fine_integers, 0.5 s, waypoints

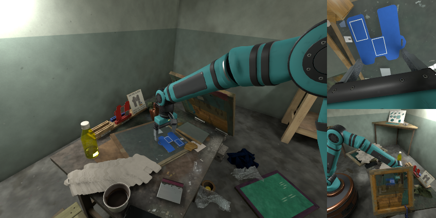R 814 -170 21, -5 1 -100, 16 99 0, 102. Camera 395 325 569, 57 -64 -52, -72 -69 6
81405,-16968,2083,-2550,-30822,-30,10233

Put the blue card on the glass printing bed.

81230,-17107,1872,-2537,-30818,-28,9876
